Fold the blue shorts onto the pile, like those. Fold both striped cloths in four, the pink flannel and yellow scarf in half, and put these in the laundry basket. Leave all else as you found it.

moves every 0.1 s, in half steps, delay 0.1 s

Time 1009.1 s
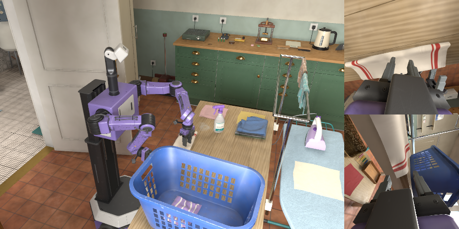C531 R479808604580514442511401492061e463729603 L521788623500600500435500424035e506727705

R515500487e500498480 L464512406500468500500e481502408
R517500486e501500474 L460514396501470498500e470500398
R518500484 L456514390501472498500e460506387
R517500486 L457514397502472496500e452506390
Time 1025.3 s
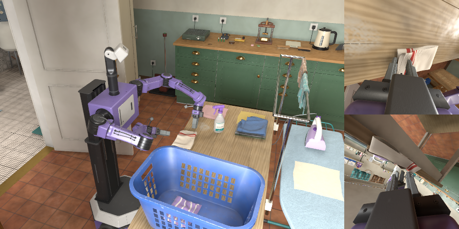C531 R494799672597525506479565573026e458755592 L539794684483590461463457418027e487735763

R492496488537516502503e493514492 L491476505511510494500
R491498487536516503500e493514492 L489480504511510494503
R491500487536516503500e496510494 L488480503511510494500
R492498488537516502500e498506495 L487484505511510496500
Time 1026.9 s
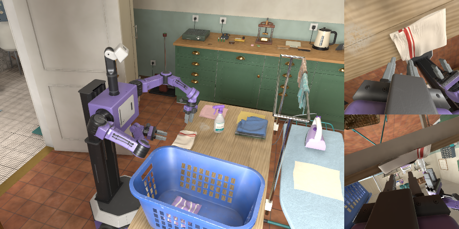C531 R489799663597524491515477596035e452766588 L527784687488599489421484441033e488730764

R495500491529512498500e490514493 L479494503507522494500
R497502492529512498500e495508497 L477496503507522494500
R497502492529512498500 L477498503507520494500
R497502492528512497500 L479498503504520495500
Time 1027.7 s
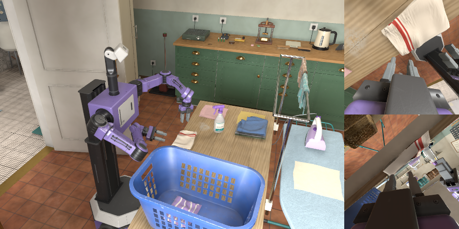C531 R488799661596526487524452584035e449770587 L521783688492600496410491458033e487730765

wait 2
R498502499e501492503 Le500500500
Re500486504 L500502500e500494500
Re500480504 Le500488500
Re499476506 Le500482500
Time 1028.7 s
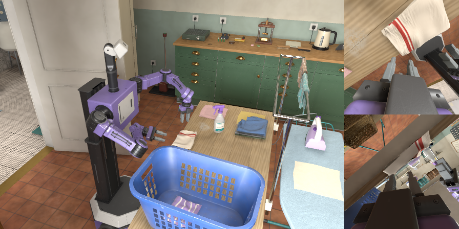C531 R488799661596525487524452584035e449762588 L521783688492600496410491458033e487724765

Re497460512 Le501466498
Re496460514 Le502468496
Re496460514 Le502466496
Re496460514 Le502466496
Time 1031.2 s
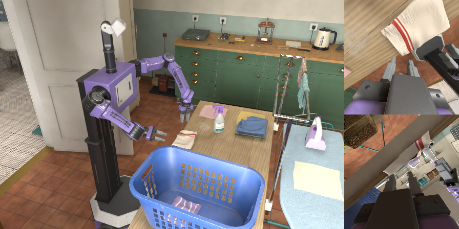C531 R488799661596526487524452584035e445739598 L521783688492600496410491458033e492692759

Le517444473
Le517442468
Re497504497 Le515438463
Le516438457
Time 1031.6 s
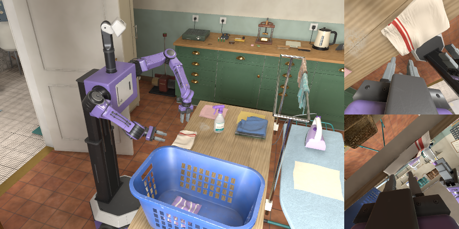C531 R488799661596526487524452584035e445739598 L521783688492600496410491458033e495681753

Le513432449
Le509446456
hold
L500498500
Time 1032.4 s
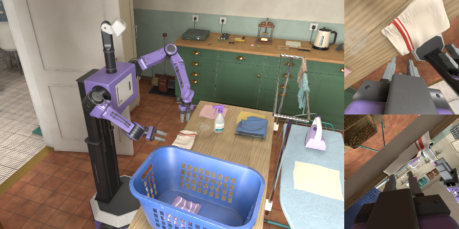C531 R488799661596526487524452584035e445740598 L521783688492600496410491458033e497672746

R500502496512506499500e500500504 L473510505499514482504
R500504496516508499500 L464512507499520478500
R500504496517508497500e501498507 L462512507498520475500
R500504496519510498500 L463514505496520474500
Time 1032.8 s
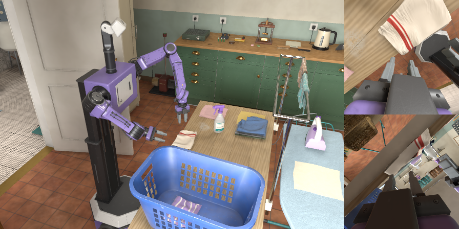C531 R488799660595526485527444578038e445740598 L516785689505600496406503467037e495669747

R500504496520510496504e499500506 L463516505496520474503
R500504496519510498500e503498508 L467516505497522472500
R500504496520510496500e507494510 L470516504498522471500
R500504496520510496500 L475516502498524471500
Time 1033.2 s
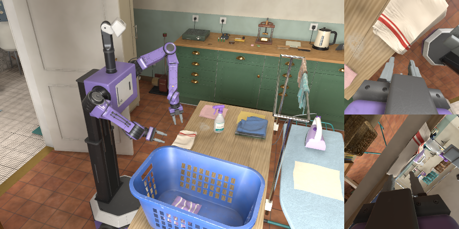C531 R488800659595526482531434569042e445739600 L509788690521597492404520480040e494672750

R500504496520510496503 L478516499498524471504
R501504494520510496500 L483516499502524468500
R501504494518508495500e495504502 L486516498504522467500
R500504496518508495500 L487516499505522465500
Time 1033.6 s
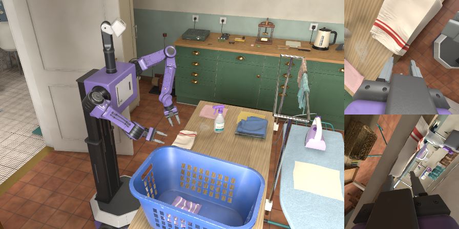C531 R488801658594525479533426559045e444741600 L506791690537592488407536493044e494678753

R499504497518508495503 L488516497505524465503
R500506496518508495500 L489518499506524463500
R500506496516508494500e497504505 L488518497508524464500
R500504496518508495500 L488518497507522466500e518550471
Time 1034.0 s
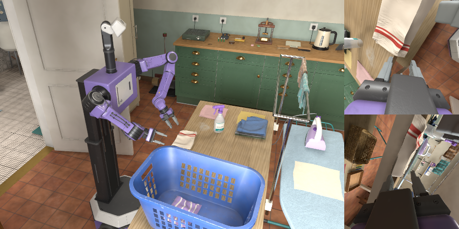C531 R488802657594525477533418547048e443742601 L503795690557581485419558510047e497690751

R501504498519508493504e500500509 L490518498507522466503e536534426
R502504496518508495500 L494520499505522465500e542528398
R502504496516508494500 L495518496505524465500e538530394
R501506494516508494500 L496518494506522468500e520546419
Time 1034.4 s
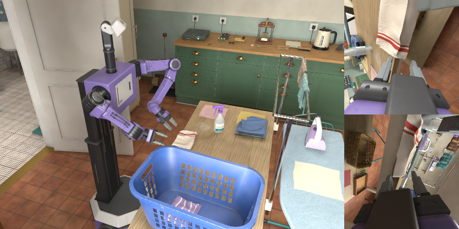C531 R488803657594524475532412536052e442742602 L502798690571567478437574523050e503696736

R500506496518508495503e496504505 L495518496506520468503e508554440
R502506496520508494500 L497518497499512469500e499562464
R505506498524508491500 L500518496492504470500e490570484
R509508495525508489500e497502505 L505518494484496473500e481574498
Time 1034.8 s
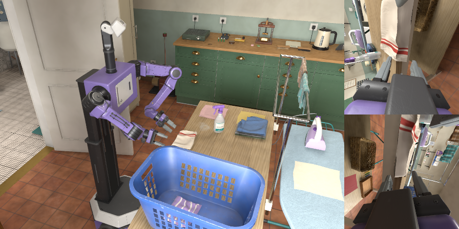C531 R488804656594523473529407522055e441743602 L501802689581552471456585528053e504707728

R512508492525508489503e505496509 L508518493481494474500e478572499
R515508491524508491500 L510518493479492473500e478568494
R518508490524510491500 L510518492481492474503e476564489
R518510489524510491500 L513518491480494476500e475558486
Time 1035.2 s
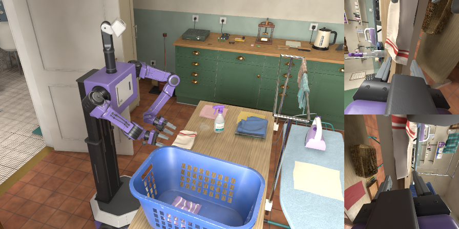C531 R491806655594521472524403508058e441743603 L503805687589535470469593516053e501717727

R518508489524508491500 L515518491483494479500e476550485
R525506489516504494500 L522512490489496486500e490526473
R534502487 L531504486494498493500e505500460
R542500486 L541500483e516480450
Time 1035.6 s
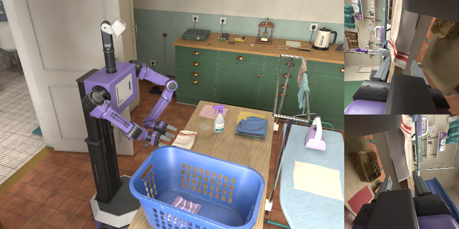C531 R496807653593520470520402494058e442743604 L507808685593521470480598506056e497726722

R543500483 L545500483e517474448
R538500484 L540500485e513476453
R532498488 L531498490502500501497e509480462
R519494493 L519492493e508482473
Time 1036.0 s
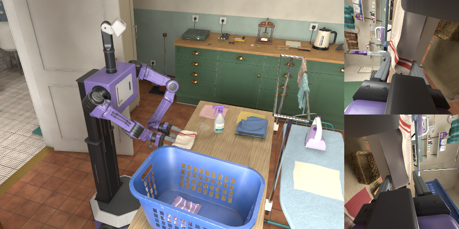C531 R503807650593520470520402494058e444740604 L515807682593521470480598506053e500722713

R507488499502500501495 L508488497e508484484
R500482500 L500482500e507484490
R500478500500500500496 L500478500500500500495e506482492
R498478499 L500476500e507480494
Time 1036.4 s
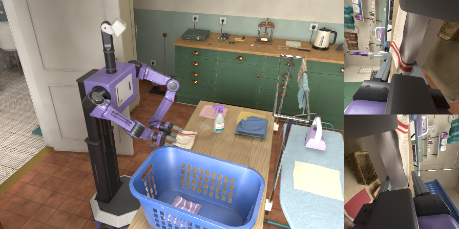C531 R504804650593521470520402494050e446739602 L516804682593521470480598507048e501718711

R500476500 L500476500
R500478500 L499478502
R500482500 L499482502
L500490500
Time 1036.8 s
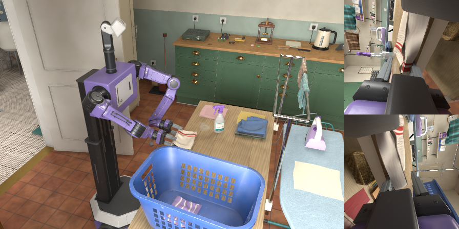C531 R504800650593521470520402494050e447737600 L516800682593521470480598507048e502715711

R500496500500500500497 L498496499498500499497
hold
L500500500
hold
hold
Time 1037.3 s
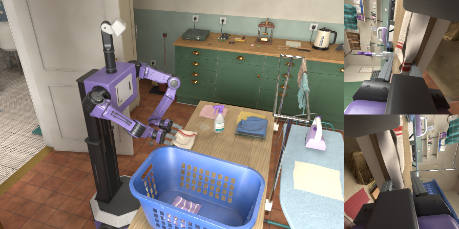C531 R504800650593521470520402494047e447737600 L516800682593520470480598506045e503715711

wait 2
R492500503 L493500501
R487500505 L487500505
R482500505 L481500507
R482502505500500500497 L484500506
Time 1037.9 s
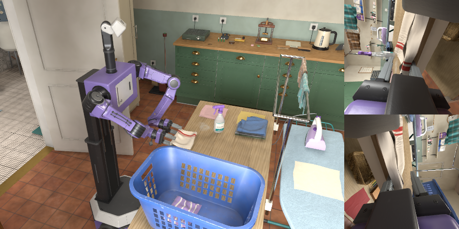C531 R502800650593521470520402494047e446738600 L514800683593521470480598506045e502716713

R485504504 L487502505
R489506504 L492502503500500500497
R499508502 L498506499
R505510498500500500497 L506510496
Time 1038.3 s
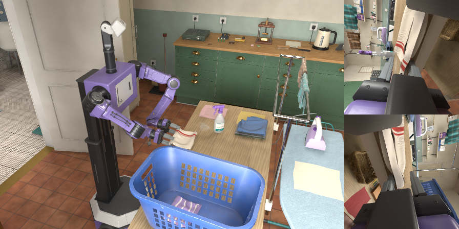C531 R500801651593521470520402494044e446739600 L512801684593521470480598506042e502717714

R511508496 L511510496
R511506494 L511506496
R511502496 L511502496
R511502496 L511500496500500500497
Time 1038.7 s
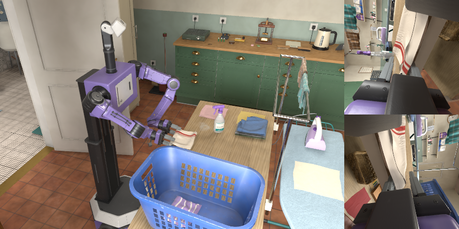C531 R502802650593521470520402494041e446738601 L514802683593521470480598506042e502717712

R510500498 L509500495500500500497
R508500497 L508500497
hold
hold
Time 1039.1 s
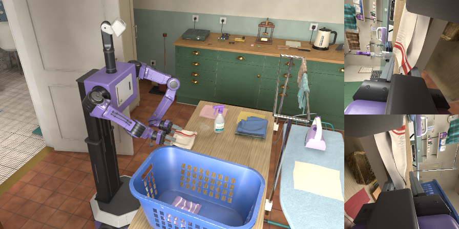C531 R504802650593521470520402494041e446738601 L516802682593521470480598506039e502717711

hold
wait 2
R500500500500500500493 L500502500500500500495
R500502500500500500487 L498502499500500500489
L498504499
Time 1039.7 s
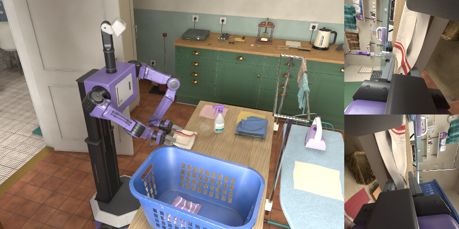C531 R504802650593521470520402494028e446738601 L516802682593521470480598506028e502717711

R497504501500500500495 L497504501500500500495
hold
R497504501500500500490 L497502501500500500494
R500502500500500500490 L500502500
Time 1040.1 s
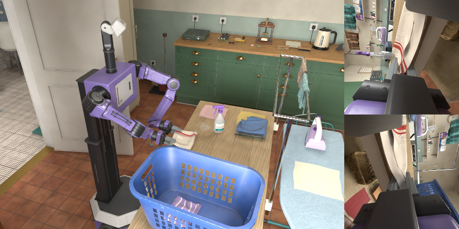C531 R504803650593521470520402494013e446738601 L515803682593521470480598506017e502717711

R500502500500500500497 L500504500502500501492
R500502500 L500504500
R498504499500500500496 L498504499500500500497
hold
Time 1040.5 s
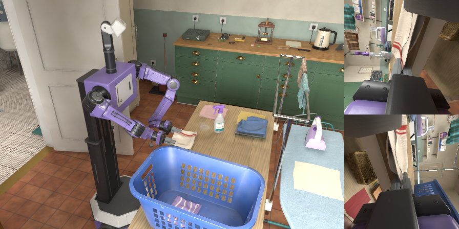C531 R504803650593521470520402494007e446738602 L515803682593521470480598507007e501718710

R498504499 L497502501
L499502502
L499504502
R499502502 L500502500
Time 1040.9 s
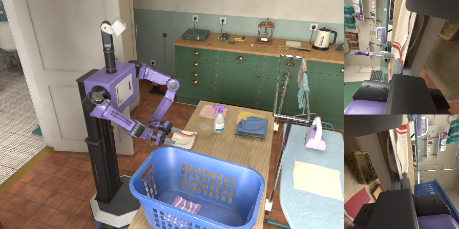C531 R503804650593521470520402494007e446738602 L515804682593521470480598506007e501718711

hold
hold
hold
hold
R501486498504500506500 L501486498503500508500
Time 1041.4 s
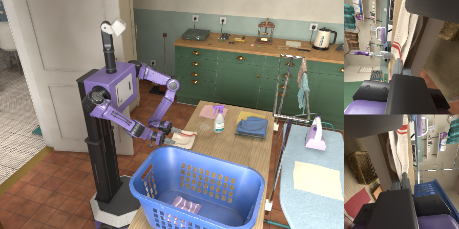C531 R503804650593521470520402494007e446739602 L515804682593521470480598506007e501719711

R501472498505500513500 L503472499505500513500
R506460496506502520500 L505460498506500520500
R506460496506502525500 L506458496509500524500
R511456494509500528500 L510456493509500528500
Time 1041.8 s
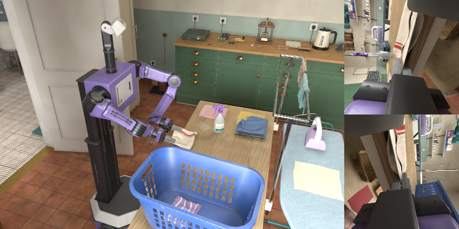C531 R504798650590533471531405490007e450733596 L516798682590532471469595510007e505706707

R514454493510500531500e524454452 L514454493510498531500
R519452491511500534500 L519454491511498534500
R522456490512500536500 L522456490512500536500
R525458489513500534500 L524460491512500536500
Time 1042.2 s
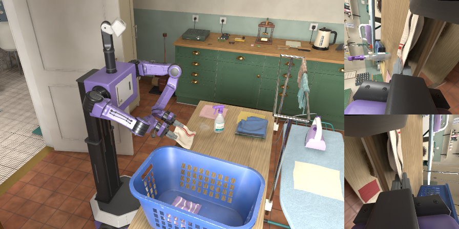C531 R507790648581553474551415484007e454723588 L519790681581553474450585516007e504682699

R527462490511500534500 L525464489513500534500
R527468490510500531500 L525468489512500532500
R527472490509500528500e505472476 L525472489509500528500
R523478489509500524500 L524478491508500526500
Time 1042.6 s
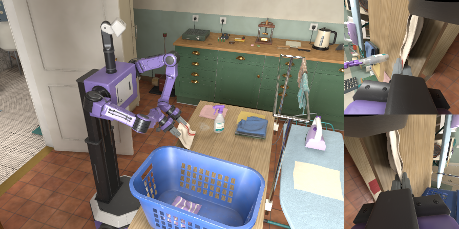C531 R512783646568570478567429479007e457715582 L524783679568570478434572521007e497662695

R519482491507500519500 L521484492506500520500
R514488493503500512500 L513490495505500513500
hold
hold
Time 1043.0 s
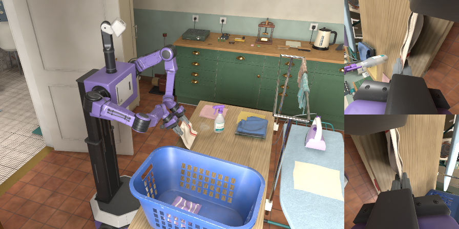C531 R515781645561577480573436477007e457713580 L526781678561576480427565524007e494655694

hold
hold
hold
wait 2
Le507502523
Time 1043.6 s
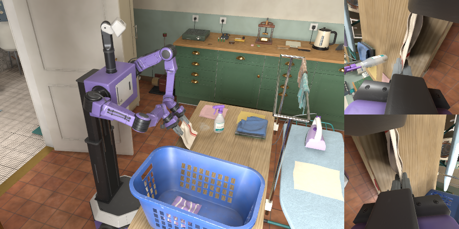C531 R515781645561577480573436477007e457713580 L526781678561576480427564524007e494655694

Le519506559
Le527514590
L500500500e529522604
Le526530607
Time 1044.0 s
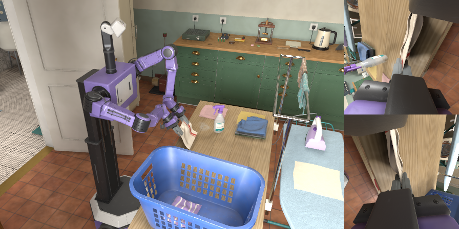C531 R515781645561577480573436477007e457713580 L526781678561576480427564524007e498657708

Le519536608
Le511544604
Le505550604
Le500556601
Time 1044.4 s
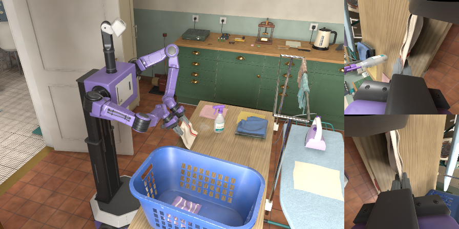C531 R515781645561577480573436477007e457713580 L526781677561577480427564524007e500665727

Le493564596
Le488566589
Le486556568
hold
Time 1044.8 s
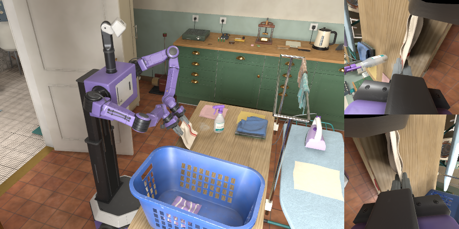C531 R515781645561577480573436477007e457713580 L526781678561577480427564524007e499676744

hold
hold
hold
hold
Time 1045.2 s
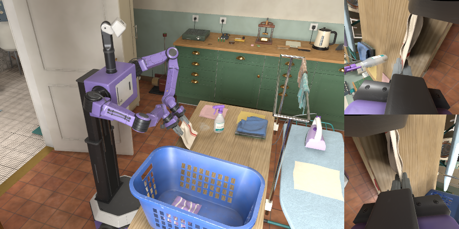C531 R515781645561577480573436477007e457713580 L526781677561576480427564524007e498678745

R514490493504500511500 L514490493504500511500
R528480487506500520500 L528478487506500520500
R538470480510500527500 L537470482509500528500
R534472478509500528500 L533472480509500528500e496434452
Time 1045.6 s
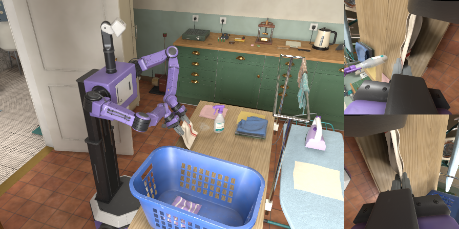C531 R518779644555582482578442476007e457710578 L530779676555582482422558525007e498670741

R529472480511502529500 L529472480511500529500e495438445
R524476482511502529500 L524474482510500531500e495442440
R518476484511502529500 L519474482510502531500
R515476483510502531500e504494506 L517476482510502531500
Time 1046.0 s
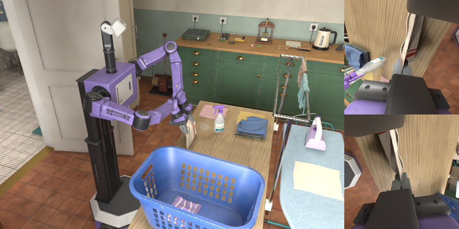C531 R523774640540590486586457472007e458708578 L534775673541590487414543528007e497661733

R510474483510502531500e504496506 L510474483510502531500
R505472485512502532500 L503470484509500533500
R500462487511502534500 L496462485510502535500
R494448484511504534500 L490450484510500535500
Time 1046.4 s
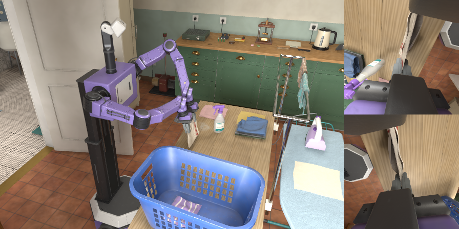C531 R525770637521597493592477469007e458706578 L537769670522597493408523531007e497658728

R485432480511508529500e503470495 L481434478510496531500
R475418473510516520500e498464475 L471420471506490525500
R460418468508526512500e489458453 L458416463501478516500
R448420465505534504500e482450439 L446420460498468508500
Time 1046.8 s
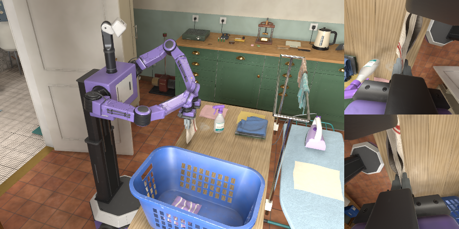C531 R523758634503600499593497463007e459701577 L535758666503600499405503530007e497657727

R440424468504536502500e476448434 L438424463498464504500
R439426470502536501500e469446437 L437426464499464502500
R438428472502536501500e469444444 L436428466499466502500
R437430473501534503500e466444449 L437430469499466502500
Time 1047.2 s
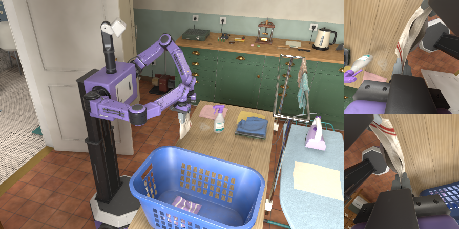C531 R512742627501600502581500442007e453689563 L523742658500600498400500506007e488644724

R439430474501532503500e465444455 L439430470499468502500
R439432474499530502500e464448459 L438430472499470502500
R443432476500528500500e462448463 L442430473499474502500
R442432478502526501500e460450466 L444432474499476502500
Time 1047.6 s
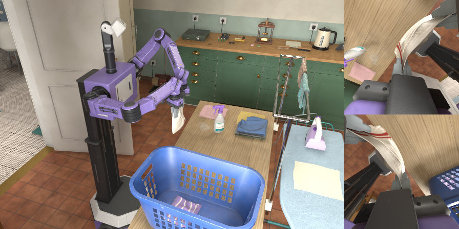C531 R500728622501600502568501427007e446679555 L511728652500600497401499486007e479635723

R446432479501526503500e460446473 L446432475498476504500
R449434481501524503500e460448477 L448434478501476503500
R452434485499522502500e462450482 L454434481501480503500
R455436488499518502500e463454485 L457434484499484502500e466480506
